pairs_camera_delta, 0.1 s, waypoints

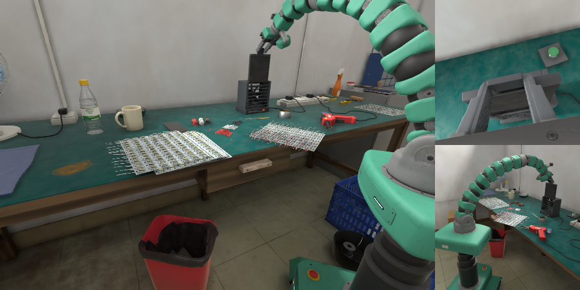R 235 -502 1101, -36 35 87, 89 -16 43, 39. Camera 1067, 2 -92 -40

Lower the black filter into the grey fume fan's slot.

position x=+0 y=+40 z=+17 rotation rx=-0.1 ry=+0.2 rz=-1.2 grip=-10
